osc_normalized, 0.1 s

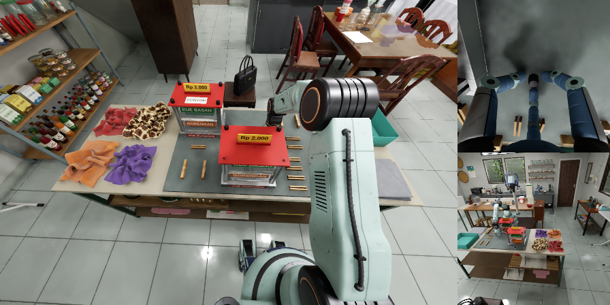R 563 34 828, 0 0 -100, 94 -35 0, 30, tips 0 -23 146, 20 11 147, -20 12 146. Base. Camera 43 213 1507, 55 3 -84, 5 -100 0

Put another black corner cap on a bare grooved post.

[0.000, 0.000, 0.000, 0.000, 0.000, 0.000, 0.88, 0.000, 0.021, 0.000, -0.016, -0.009, 0.000, 0.020, -0.010, 0.000, 0.000, 0.000, 0.000]
